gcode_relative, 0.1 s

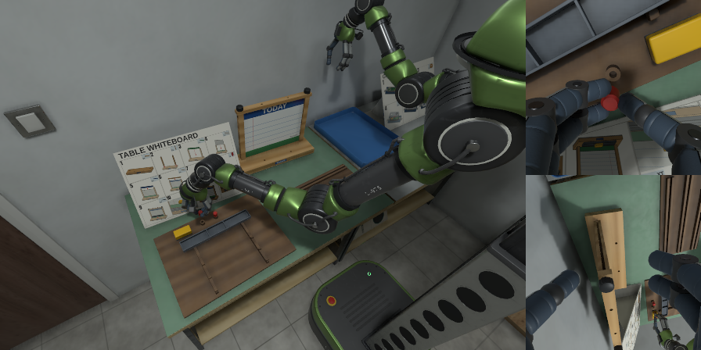R 721 -140 400, -10 26 -96, -99 9 12, 59, tips 0 -38 145, 12 38 146, -12 38 146. L 551 571 83, 0 0 -100, 51 86 0, 6, tips 0 12 144, 12 -11 146, -12 -10 146. Base. Camera -37 666 874, 58 -36 -73, -52 -86 1

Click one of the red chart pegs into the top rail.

T1 G91 G1 X0.0 Y0.0 Z0.0 A0.0 B0.0 C0.0 S59.7
T2 G91 G1 X7.0 Y-13.9 Z10.1 A-0.1 B0.2 C0.0 S0.0
